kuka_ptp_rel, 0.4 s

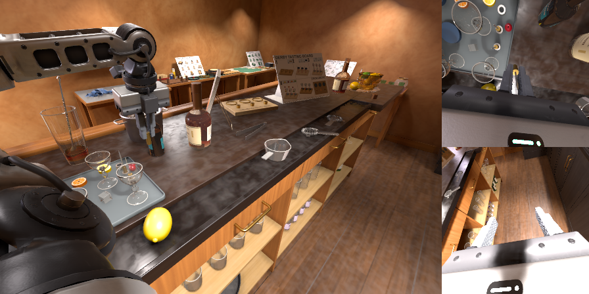R joints 112 64 -89 119 63 -65 -125, 530 -232 247, 84 11 -53, 14 -99 0, 76. L joints 43 116 -35 109 -79 95 92, 266 535 157, 0 18 -98, 100 0 0, 11. Torso joints 480. Base. Head 48 30. Camera 101 67 378, 58 64 -50, 74 -67 0

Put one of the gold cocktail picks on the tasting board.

R: PTP_REL {A1 0.08, A2 -0.04, A3 0.05, A4 0.05, A5 0.05, A6 -0.12, A7 0.03}
L: PTP_REL {A1 -8.92, A2 -3.25, A3 14.26, A4 3.38, A5 2.15, A6 3.06, A7 1.99}
L: GRIP(8.2)
